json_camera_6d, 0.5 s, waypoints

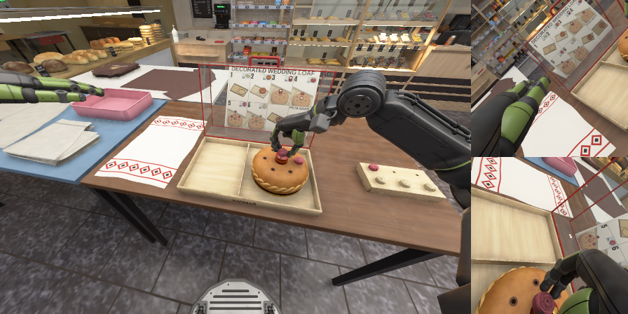R 144 -20 468, 0 71 70, -69 -50 52, 24, tips 15 28 124, 24 67 125, 6 67 125, -10 41 60, -21 40 54. L -339 -54 306, 9 59 80, -48 73 -49, 29, tips 55 -104 74, 27 -144 96, 4 -153 102, -18 -145 97, -40 -125 83. Base. Camera 479, 0 -71 -70
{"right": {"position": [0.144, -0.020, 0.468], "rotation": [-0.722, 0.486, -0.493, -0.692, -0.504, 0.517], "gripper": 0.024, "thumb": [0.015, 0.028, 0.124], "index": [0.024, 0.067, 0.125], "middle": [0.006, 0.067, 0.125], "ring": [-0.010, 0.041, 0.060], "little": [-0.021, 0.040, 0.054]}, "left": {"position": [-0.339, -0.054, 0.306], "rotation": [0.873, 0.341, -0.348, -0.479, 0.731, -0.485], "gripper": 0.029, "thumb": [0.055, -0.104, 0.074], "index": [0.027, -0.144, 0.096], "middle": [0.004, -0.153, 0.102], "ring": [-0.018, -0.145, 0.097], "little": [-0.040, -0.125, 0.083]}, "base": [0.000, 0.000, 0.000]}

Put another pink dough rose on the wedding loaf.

{"right": {"position": [0.124, -0.004, 0.484], "rotation": [-0.721, 0.485, -0.495, -0.692, -0.506, 0.514], "gripper": 0.010, "thumb": [0.015, 0.031, 0.124], "index": [0.024, 0.066, 0.124], "middle": [0.006, 0.065, 0.124], "ring": [-0.010, 0.041, 0.060], "little": [-0.021, 0.040, 0.055]}, "left": {"position": [-0.338, -0.054, 0.305], "rotation": [0.873, 0.341, -0.348, -0.479, 0.731, -0.485], "gripper": 0.029, "thumb": [0.055, -0.104, 0.075], "index": [0.027, -0.144, 0.096], "middle": [0.004, -0.153, 0.102], "ring": [-0.017, -0.144, 0.098], "little": [-0.040, -0.125, 0.084]}, "base": [0.000, 0.000, 0.000]}
